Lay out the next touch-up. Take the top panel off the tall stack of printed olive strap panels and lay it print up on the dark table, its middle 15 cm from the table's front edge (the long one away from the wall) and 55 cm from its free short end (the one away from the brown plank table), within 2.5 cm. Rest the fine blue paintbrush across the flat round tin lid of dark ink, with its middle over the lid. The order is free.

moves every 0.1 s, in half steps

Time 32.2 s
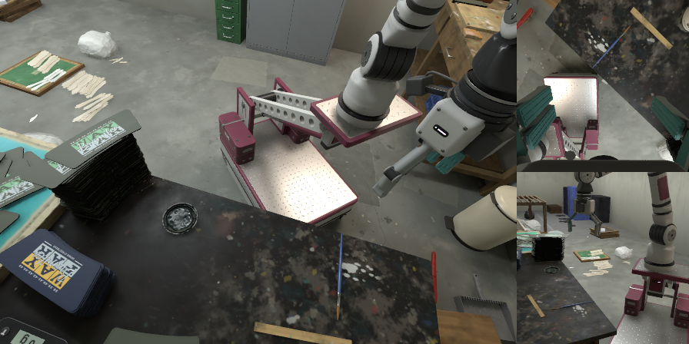C553 R565578307500600500411500454120e590492386

R498498501
R499512498500504500500
R499534498500512500495
R502564499500520500500
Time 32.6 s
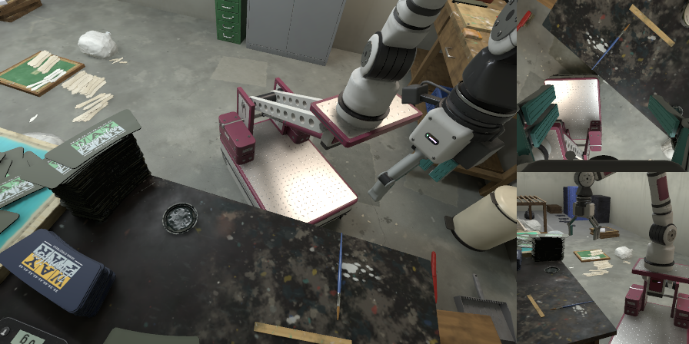C553 R565583307500600500409500459115e590492385

R501590497500528500496
R501602497500532500500
R499608498500534500497
R499610498500534500500
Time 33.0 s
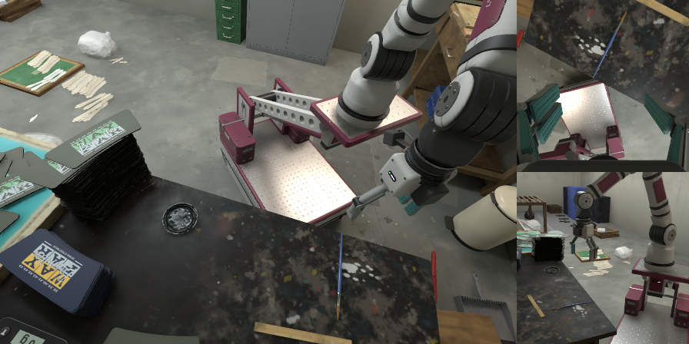C553 R565606306500600501402500482107e590496376

R501608497498534501497
R502612499498536501500
R502608499499532498496
R499604498499530498500
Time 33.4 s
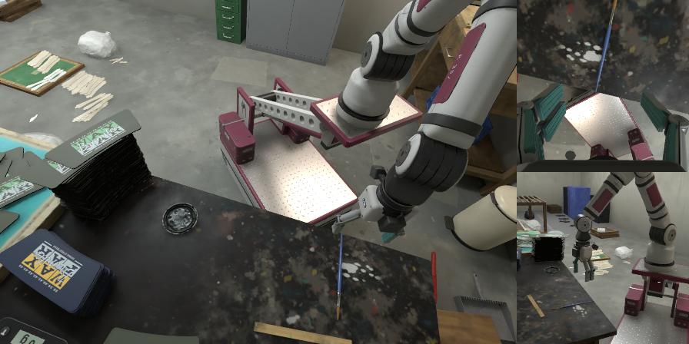C553 R566631305500600501400500508100e589504361

R499600498498530501500
R500580500498524501500
R500560500500518500500
R500532500500512500500
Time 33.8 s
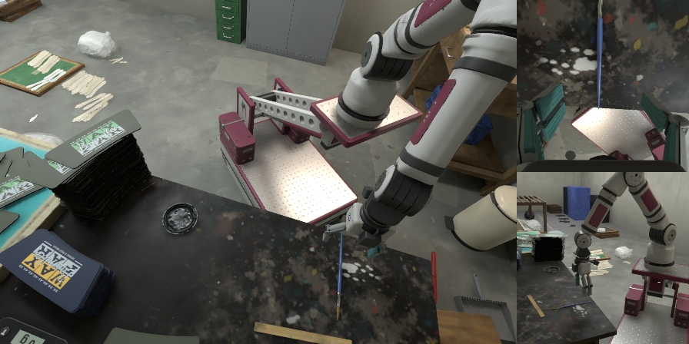C553 R566647305500600501403500524100e588513350

R500510500
hold
hold
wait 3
R499496498
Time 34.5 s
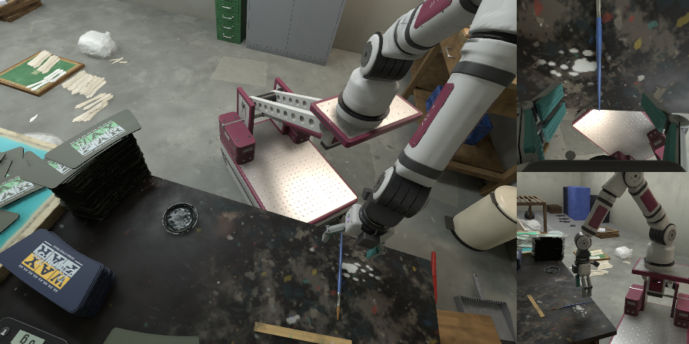C553 R566648305500600500403500525100e588514349

hold
hold
R499498498500500500473
R496508483
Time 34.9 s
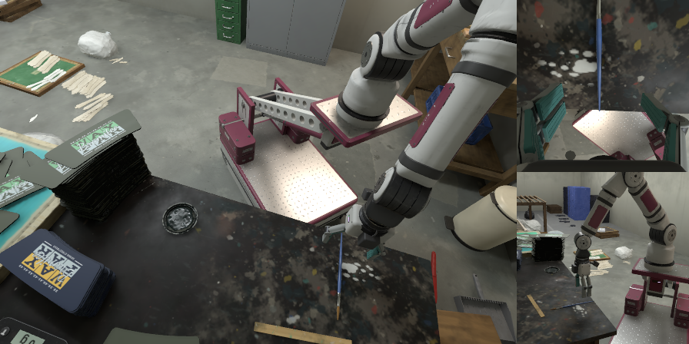C553 R566648304500600500403500525096e588514349

R494522466500500500460
R493536449499500498460
R492542443499500498467
R494540461
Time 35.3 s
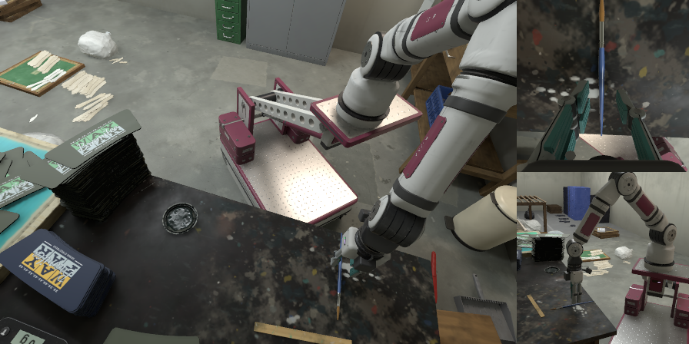C553 R564655295500600500403500525037e586522341

R496534483
R498524497498500501500
R500516500
R501508502
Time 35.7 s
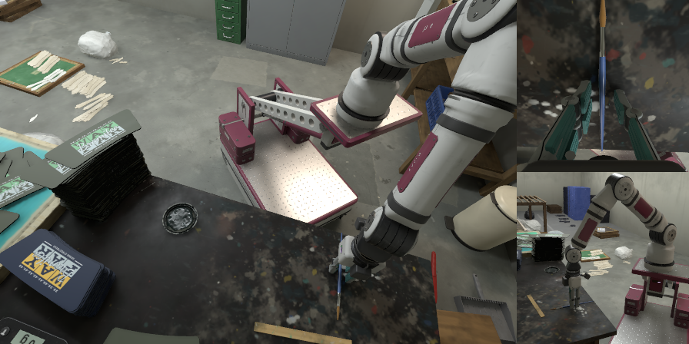C553 R564661293500600500403500525031e586527337

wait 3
R498498501
R498500501
R500502500
R500498500
hold
hold
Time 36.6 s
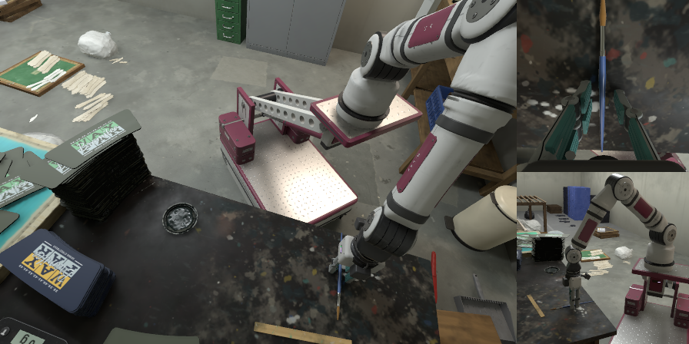C553 R564661293500600500403500525031e585528337

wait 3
R497498499500500500469
hold
R500498500
hold
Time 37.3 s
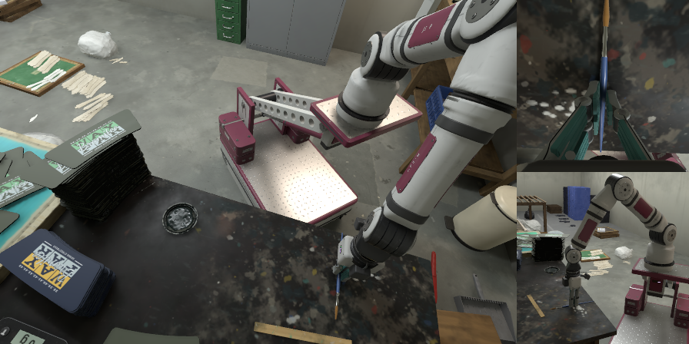C553 R564661293500600500403500525008e585528337

R500494500
R494478502500498500500
R488456503
R474434508500494500500
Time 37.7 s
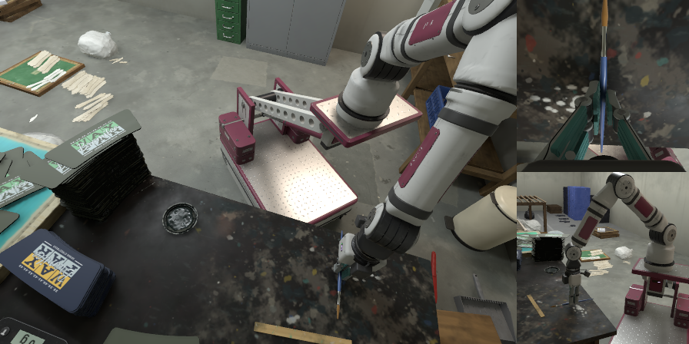C553 R563657293500600500403500524007e585525339

R456420512500488500500
R431430522502486499500
R410456528502484499500
R397476532500484500500
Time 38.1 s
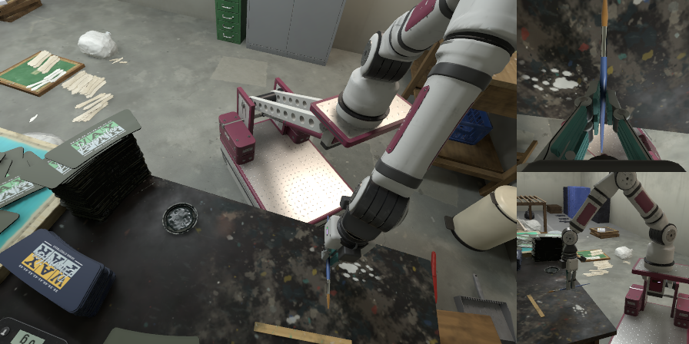C553 R549643298500600500401500514007e578517348

R394490531500486500500
R395496530500486500500
R397498532500486500500
R395496533501486502500
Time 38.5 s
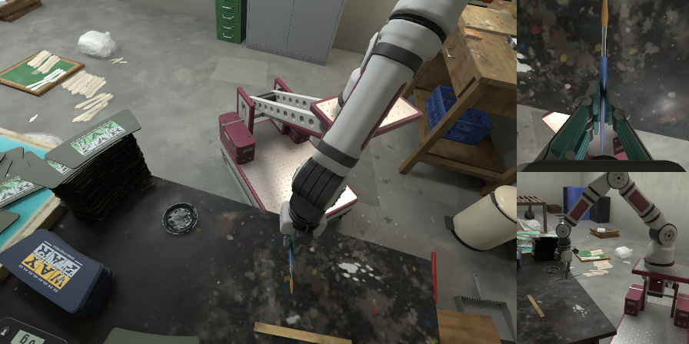C553 R526642305501600500400501503007e564518352

R395496533501486502500
R394496531500486500500
R395498530500486500500
R394498531498486501500
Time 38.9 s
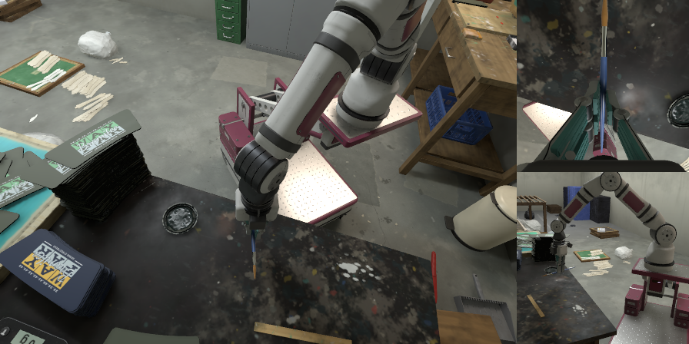C553 R504642312500600500400501493007e550522356

R395496533498488501500
R395496533500488500500
R395498530501486502500
R394506531499484503500
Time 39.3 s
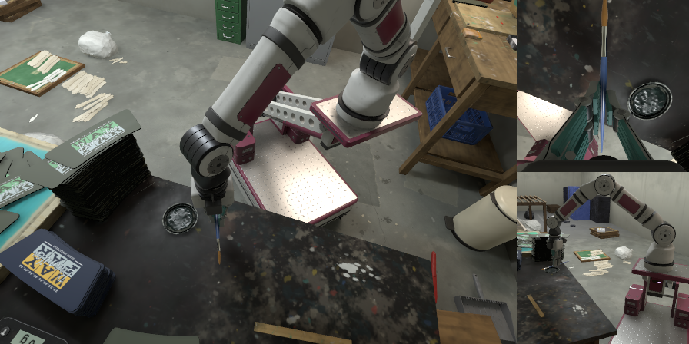C553 R481642319501600500402501483007e537529361

R395514533498484501500
R407530530500486500500
R420540524500488500500
R442540517499490503500
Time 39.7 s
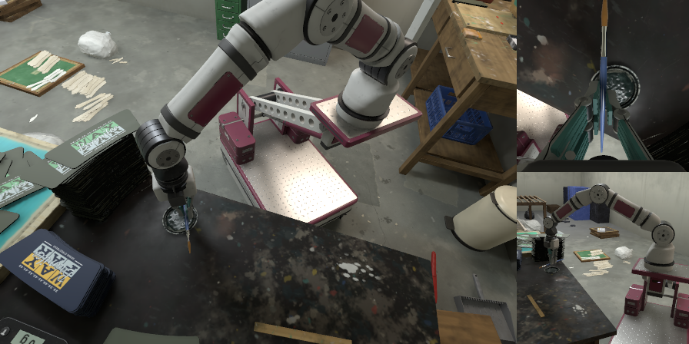C553 R460648326501600501404501472007e524542365

R464530511499494503500
R486516504
hold
hold
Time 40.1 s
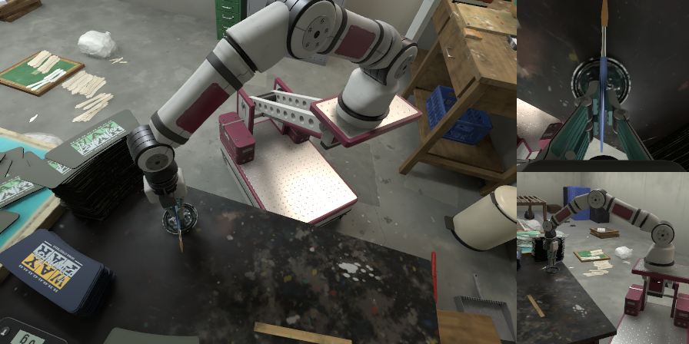C553 R455653327500600500405500469007e520547366

hold
hold
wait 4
R503510501
R504522502
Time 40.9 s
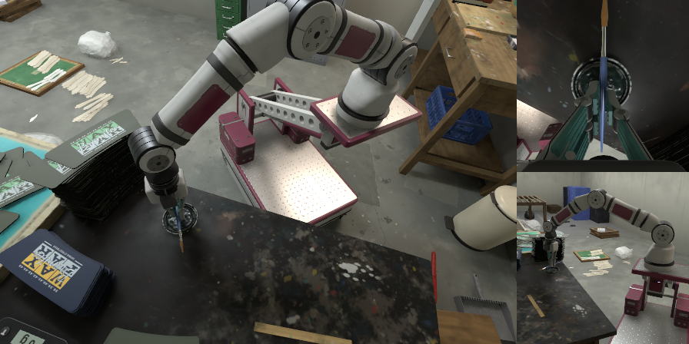C553 R456654327500600500405500469007e520547365

R504524502499498498500
R502518503
R501514502500500500500
R501512502500500500510
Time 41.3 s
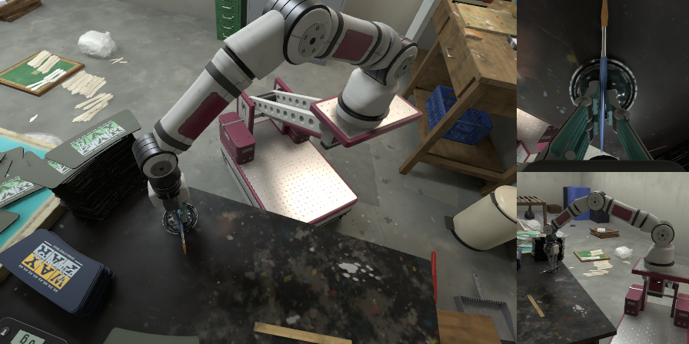C553 R456659328500600500405500469008e519550365

R500506500
hold
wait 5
R499498503
hold
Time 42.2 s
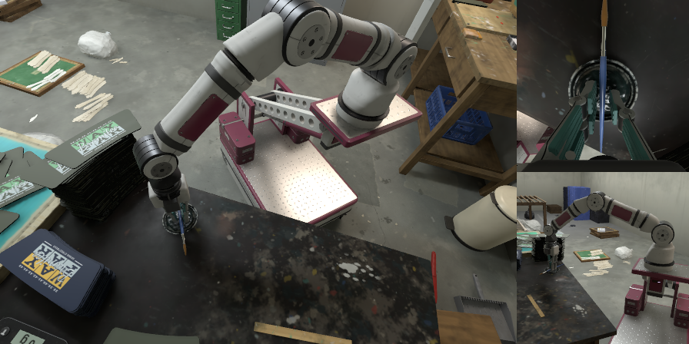C553 R456659328500600500405500469018e519550365

hold
hold
R500476500499500503500
R500452500499500506500
R500434507493500514500
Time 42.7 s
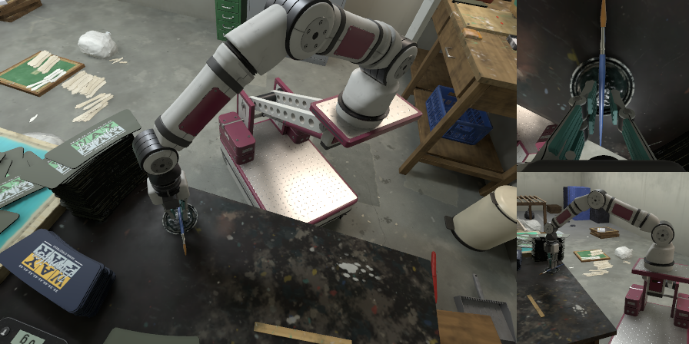C553 R456656328499600500405499469017e521546366

R502432521489500524503
R501440538488500532500
R504454553487500535500
R506462568485498536500
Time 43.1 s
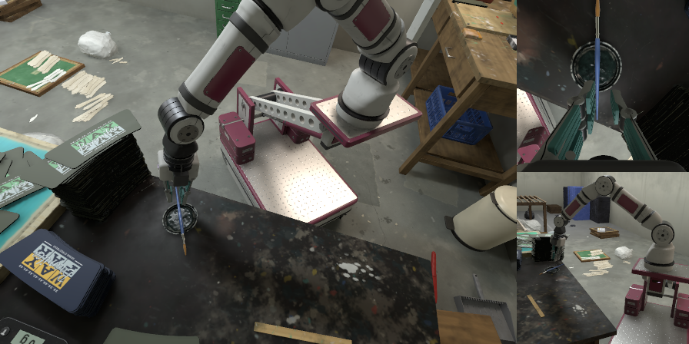C553 R456643335477597491408475470021e530527372

R507462577485498536500
R507464579484500534500
R504464579484500534504
R498464578487500535500
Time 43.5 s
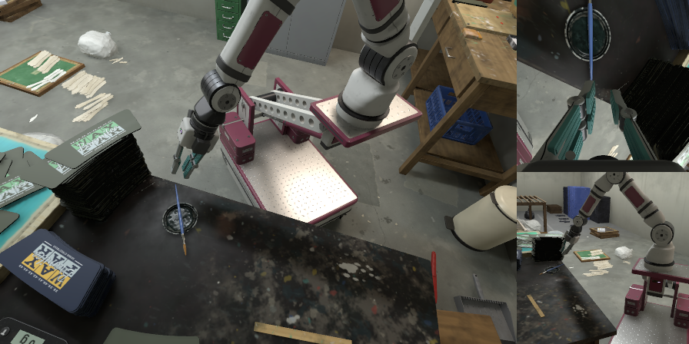C553 R458635352452585480419448474022e536513386

R493462576485498536504
R484462575485498536500e494482575
R477460577485498536500e487490575
R472462571486492533500
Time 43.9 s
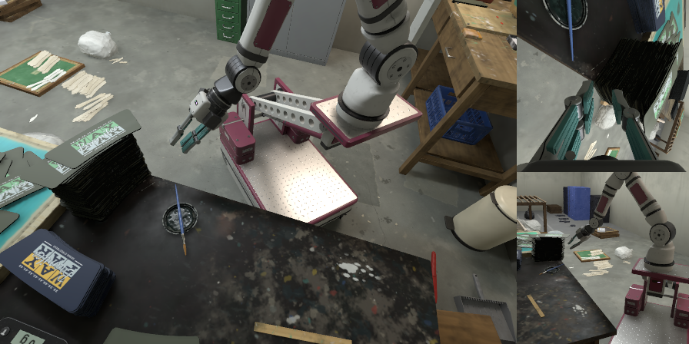C553 R455627369432567471436426479026e536509401

R467462570486484530503
R461464564487478528500
R456462565487476528500
R452464562487476528500e472528588
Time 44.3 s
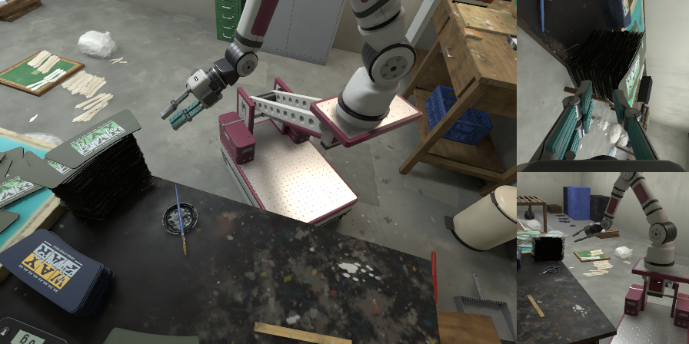C553 R448620382425550458454414479029e531511419

R449466560487478528500e470534582
R455472548491482523500e477532560
R469480533494486516500
R485490514
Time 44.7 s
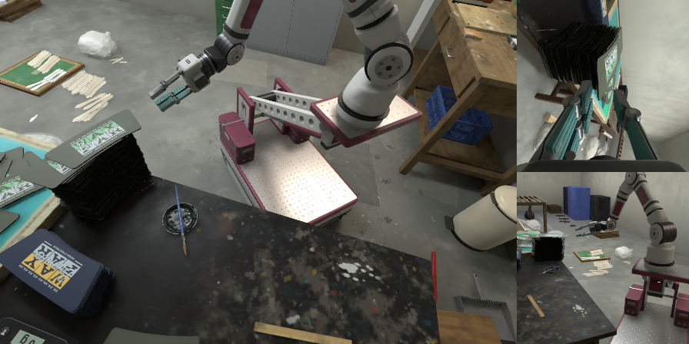C553 R439614393425533443473406480029e526517432

R493496504
R499498498
hold
R499500498498500501500
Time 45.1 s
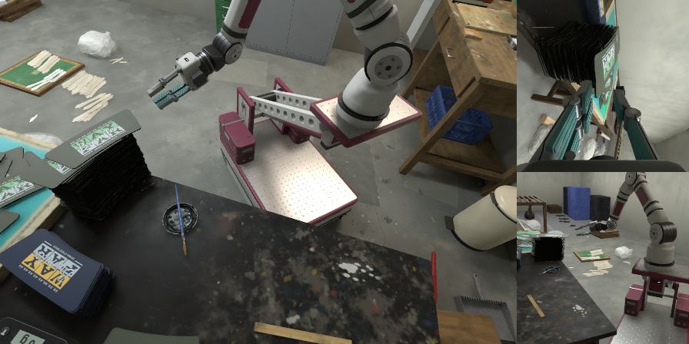C553 R437613395425531442476405481029e526518433

R487508492494500506500
R476516485492500513500
R466526477486500519500
R459530474483500521500
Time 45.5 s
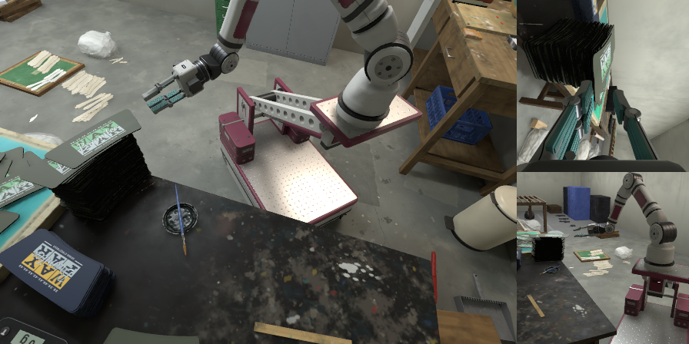C553 R433617392423521440484402487029e519526433

R459526474484500520500
R466516477488500515500
R472512480e477538501
R475508480
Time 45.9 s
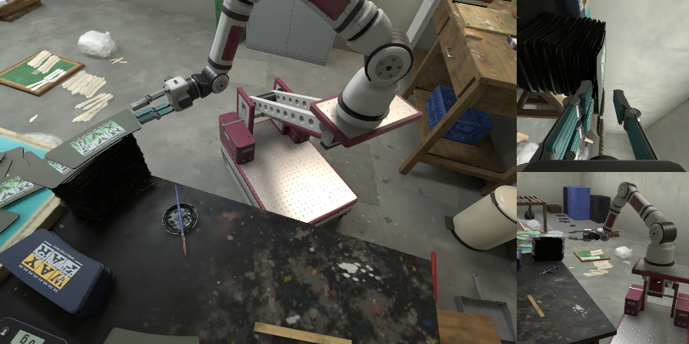C553 R425622387422507438494400496029e510539434

R477504484
R482502483
R489500490
hold
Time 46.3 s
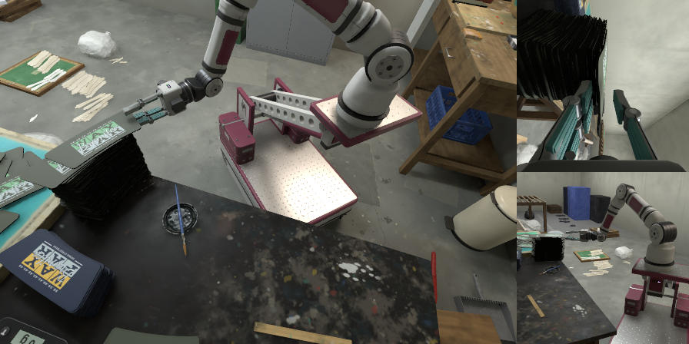C553 R421622384422507438494400496029e509541432

hold
R501498502500500500472
R500498500
hold
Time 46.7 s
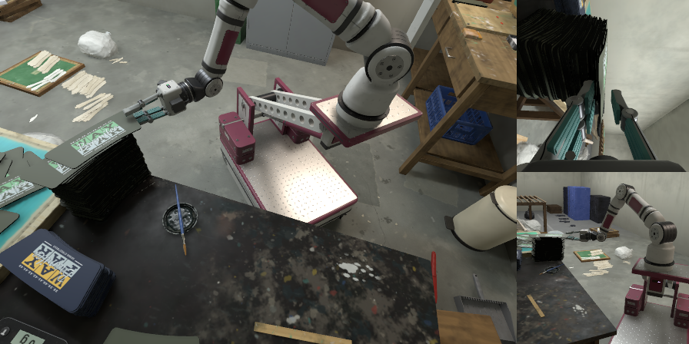C553 R421623384422507438494400496023e509541432

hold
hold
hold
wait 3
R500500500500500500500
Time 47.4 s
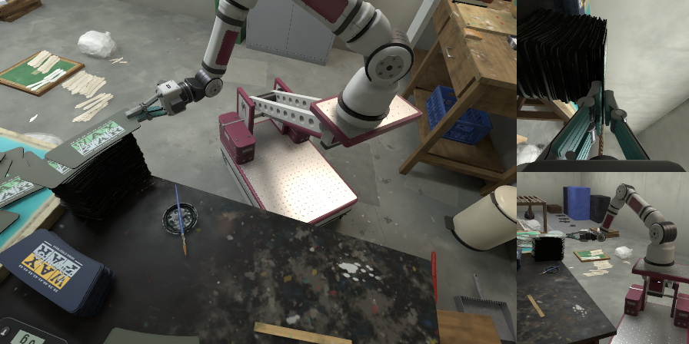C553 R421622384422507438495400496002e509541432

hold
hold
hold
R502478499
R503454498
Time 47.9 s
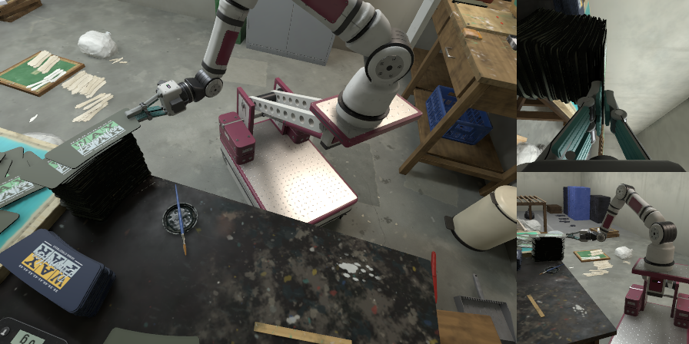C553 R421622384422507438495400496002e509540432

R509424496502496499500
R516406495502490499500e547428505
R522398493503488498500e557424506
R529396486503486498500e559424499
